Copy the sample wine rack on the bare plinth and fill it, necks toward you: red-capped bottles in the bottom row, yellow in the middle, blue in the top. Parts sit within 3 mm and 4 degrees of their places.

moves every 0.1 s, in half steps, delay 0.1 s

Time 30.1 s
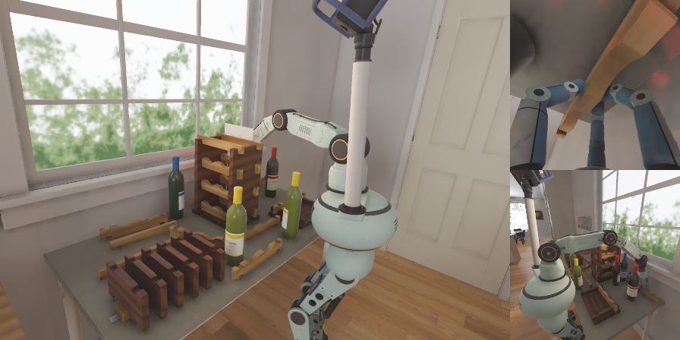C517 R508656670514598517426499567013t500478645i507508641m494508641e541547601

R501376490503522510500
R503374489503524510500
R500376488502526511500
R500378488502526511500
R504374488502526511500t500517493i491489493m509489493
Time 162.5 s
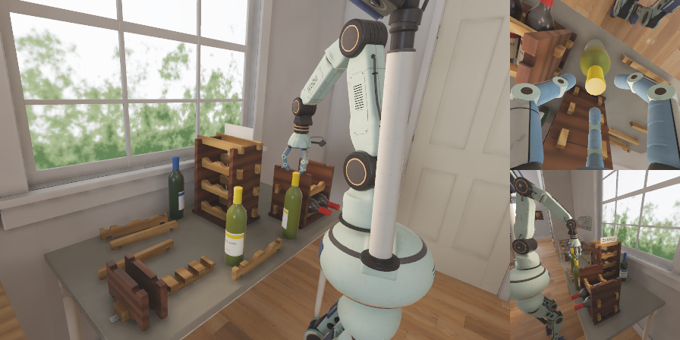C517 R550589537500600500434500425058t500463647i532519646m468518647e574472474

R502518499i496497500
R502536496t500502500i498499500
R502544496501500502500t500508498i490494497m511494497
R502544499t500503499i497498499m504498499
R500542500t500510497i489493496m512493496
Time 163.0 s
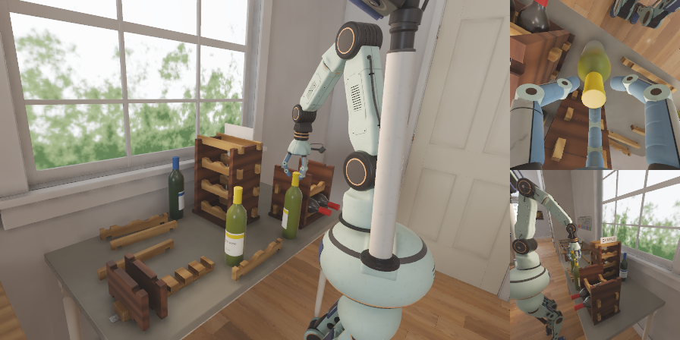C517 R550597536500600500434500425041t500471646i525514645m476514646e572473478

R500536500t500502501i499499501m500500501
R500522500t500499502i502501502m498501502
Rt500504499i494497498m508496497
Rt500516493i481489490m521488489
Rt500515494i481489491m520489490
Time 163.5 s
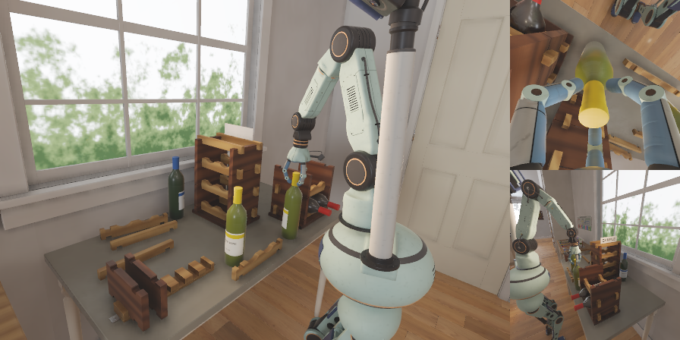C517 R550604536500600500434500425029t500477645i519511644m481511645e570475483

Rt500515493i482489490m521488488
Rt500512495i486492493m517490491
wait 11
R502472499500504500500
R502448499500510500500
R500434500500524500500t500515493i483490490m519488488
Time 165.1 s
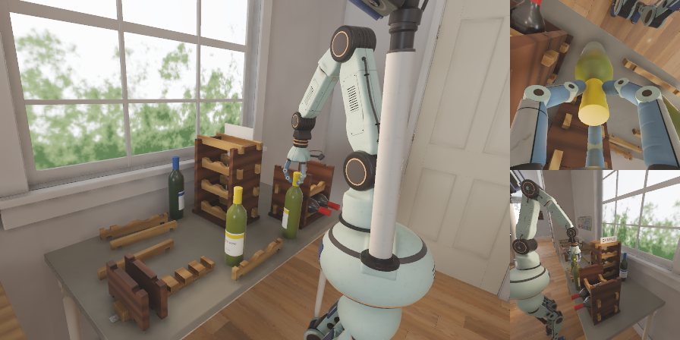C517 R550602536500600500433500426025t500478645i517509644m483510645e571475482

R500424500500538500500t500517492i480489488m522487486
R499428503500548500500t500519490i477487485m524485483
R498434501500554500500
R498438501500554500500
R500440500500554500500i478488486
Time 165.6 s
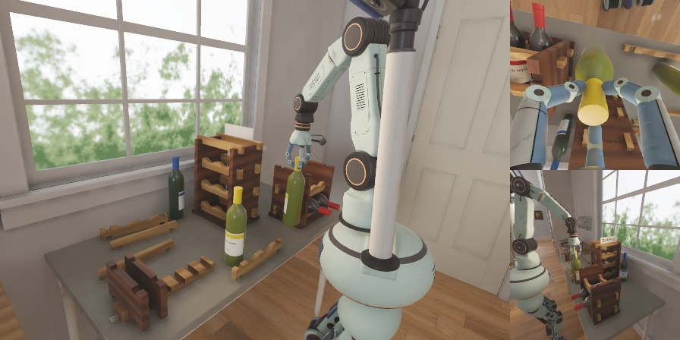C517 R550585536500600500410500456024t500478645i516509644m483509645e576471471

R501440502500556500500
R502440503500556500500
R500438504499554498500
R500438504499554498500
R500440504500554500500
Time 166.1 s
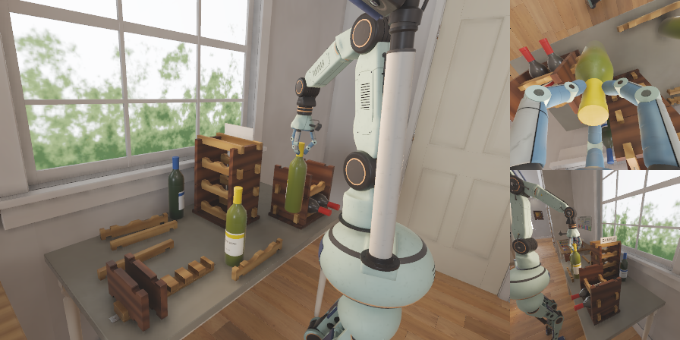C517 R550569537500600500400500507024t500478645i516509644m483509645e579470464

R501440506500554500500
R501440509500554500500
R499440510500556500500
R500442512500556500500
R501440513500556500500
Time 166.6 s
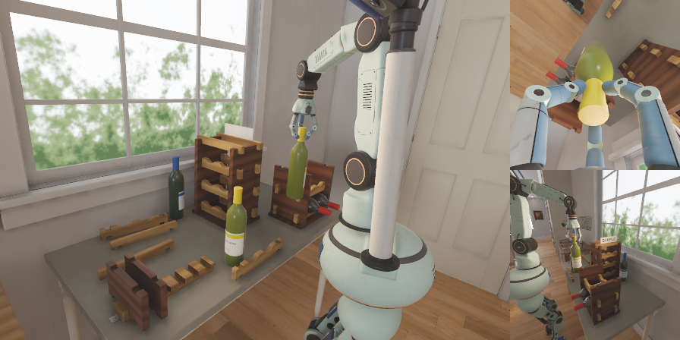C517 R550554539500600500417500557024t500478645i516509644m483509645e580469461

R501442518500554500500
R502444520500554500500
R503446524500554500500
R502448531500554500500
R505452535500554500500
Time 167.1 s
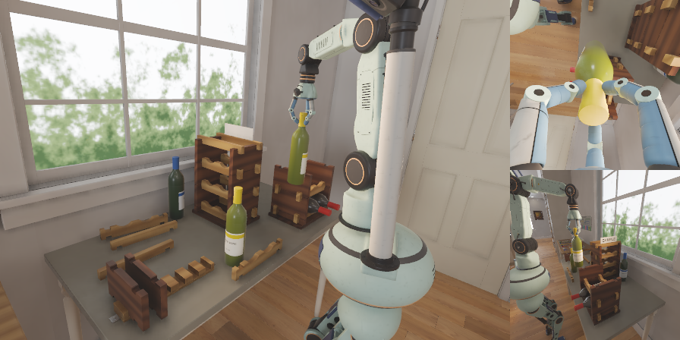C517 R551540544500600500458500591024t500478645i516509644m483509645e579469463

R507456538500554500500
R509460541502556499500
R512464544502556499500
R513468546500554500500i479487485
R514472547500554500500
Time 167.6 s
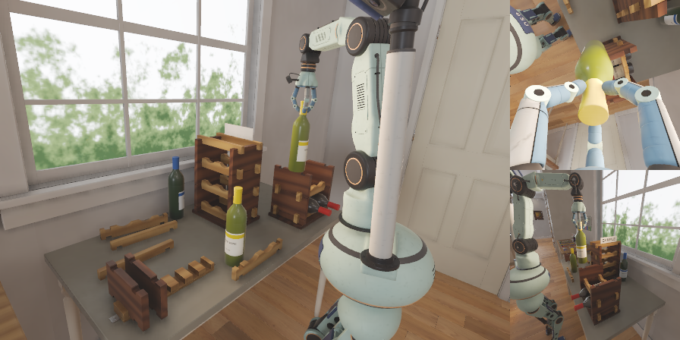C517 R553530555500600500510500600024t500478645i516509644m483509645e577471472

R517478548500554500500
R517482548502554499500
R520488549500556500500
R520492549498554501500
R520496549496552505500
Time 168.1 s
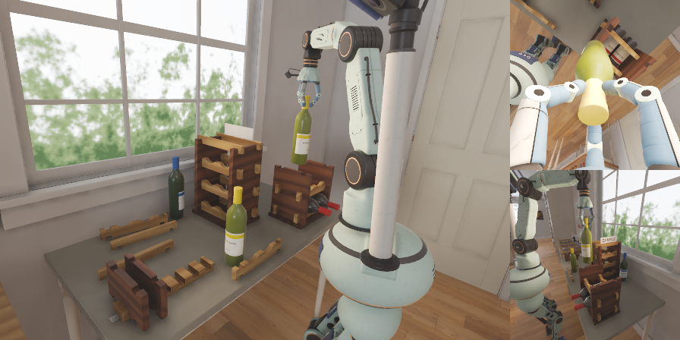C517 R557526569500600499559501581024t500478645i516509644m483509645e576475486

R520502549492552510500
R521508546490552515500
R520510544491552517500
R519514542494552518500
R519518540495550519500
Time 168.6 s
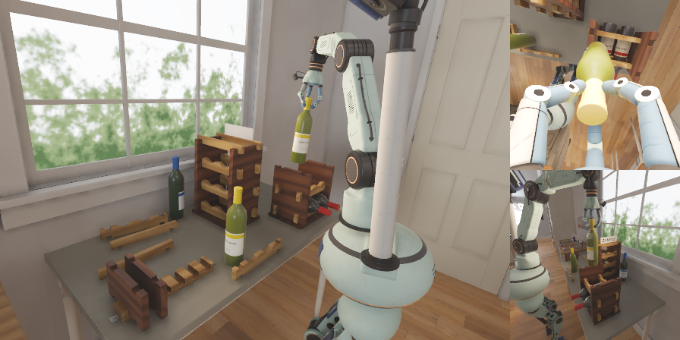C517 R562528583488599494590513542024t500478645i516509644m483509645e578482501

R518520538495550519500
R518522538498552520500
R517526536501552521500i479488487
R517524532503550521500
R516526530505550520500
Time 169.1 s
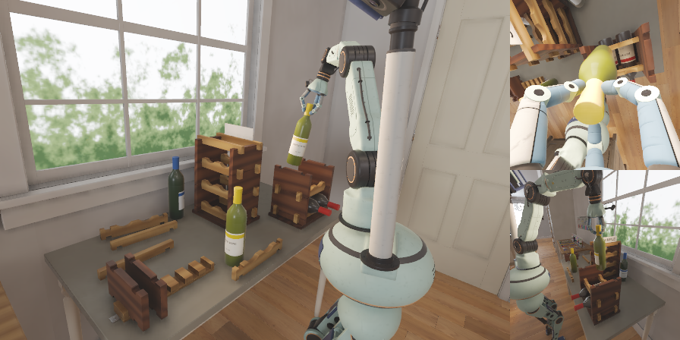C517 R566536594470595501595530494024t500478645i516508643m484509644e584485507

R516526530507552519500
R515528528510552520500
R514528527511548519500
R512530523512542516500t500520489i480487487m523486484
R511532519514534515500
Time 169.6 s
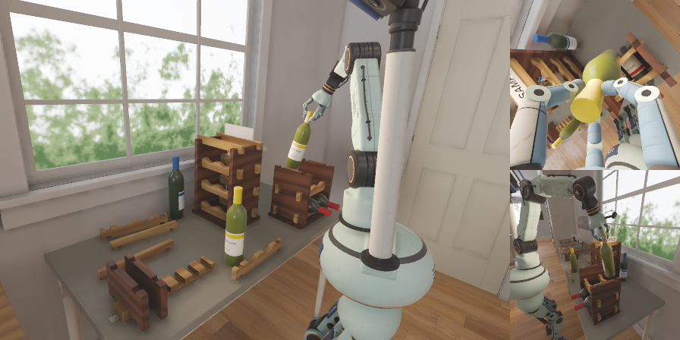C517 R570546604459588524575547454024t500478645i516509643m484509644e586482503

R509534511512520512500
R505532504510510508500
R502516499
hold
hold
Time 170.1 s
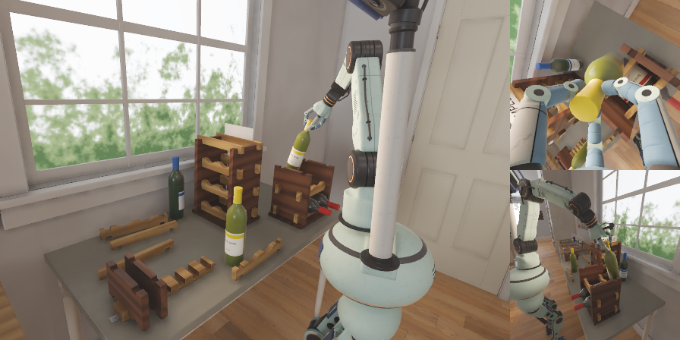C517 R572556608458583537562556445024t500477645i517509643m484509644e587481501

R501492497t500521489m522486486
R500496500
R494512513503500505500
R488532523504498507500
R497544514506498506500
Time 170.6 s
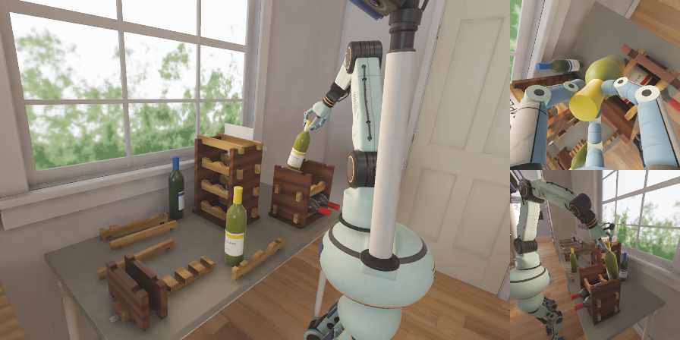C517 R571557609458582537561557445024t500477646i517508643m484509644e587482503

R512544493
R533530466
R549514449
R553512445
R553518445502500503500t500521488m521484485
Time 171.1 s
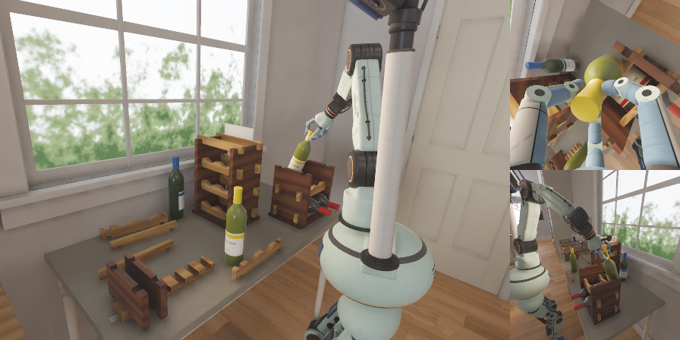C517 R576569606456581539561559447024t500478645i517509643m484510644e589482504

R550526444503500505500
R550530447504500507500t500519490i479485486m522483484
R549538449508500509500
R547544453510500513500t500517491i477484484m522481482
R546552456512500516500
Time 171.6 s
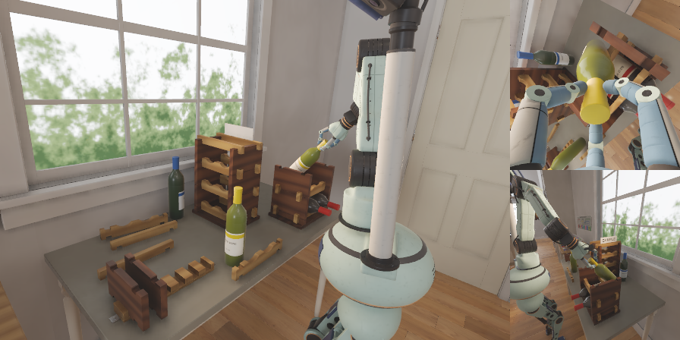C517 R589577592451576543557565450024t500481643i518510645m484511645e594480499

R542558461514500520500
R538564463515500521500t500515493i476484483
R534568468518500522500
R530570473518500522500
R525570476517500520500i475484482
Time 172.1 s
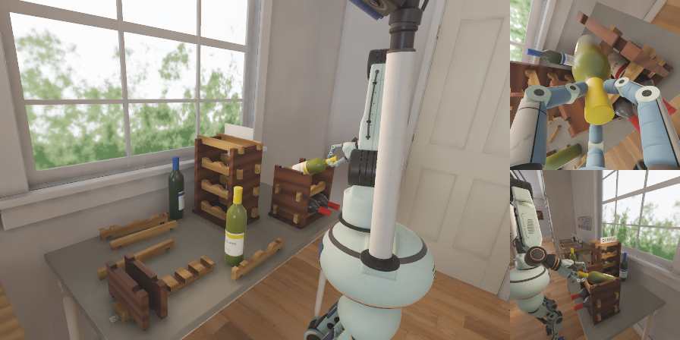C517 R600593583438557555543582462023t500481643i518510645m485511645e609487507

R520568479515500517500
R516568484510500513500
R510558489504500507500t500513495i474483481
R508546493501500502500
R504538495
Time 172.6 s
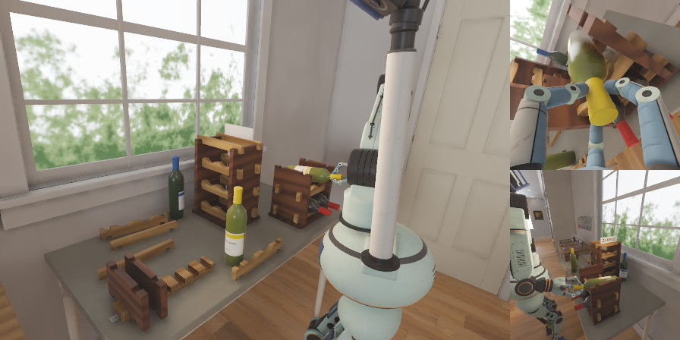C517 R605610578431539561529592475023t500483641i518512646m484512645e625505519

R502532496497500499500t501511497i473482480m523480481
R501520497
R498506501t501509498i473482479m524479480
hold
hold
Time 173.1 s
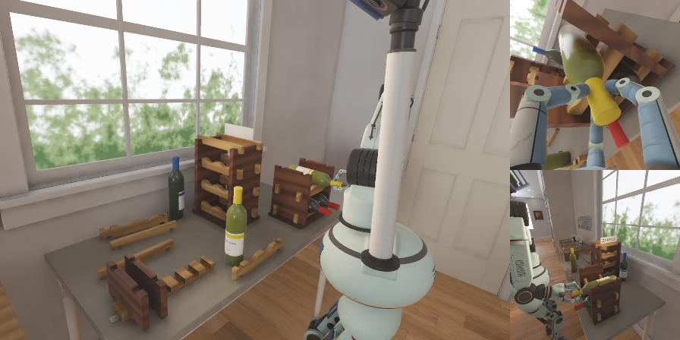C517 R607617577430537562527593476023t500484641i518512646m484512646e630511522

R501500497t501508499i472482478
R506500494
R506500494495498496500
hold
Rt501508498i471483477m525481479
